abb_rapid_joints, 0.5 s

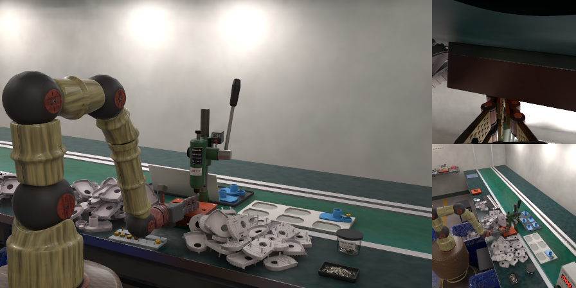R joints -1 -6 88 79 6 -70 168, 684 -15 74, 100 -9 -3, 8 98 -17, 1. Torso joints 73. Base. Camera -725 -763 596, 89 42 -20, 43 -90 3
MoveAbsJ [-1.2,-5.6,88.3,78.9,6.5,-70.1,168.4], vmax, fine, tool0;
g_MoveTo 0.9;
Set_torso [73.3];
Set_base [0.0,0.0,0.0];

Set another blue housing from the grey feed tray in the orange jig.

MoveAbsJ [-1.2,-5.5,88.4,78.8,6.5,-70.5,168.3], vmax, fine, tool0;
g_MoveTo 14.0;
Set_base [0.1,0.1,0.0];
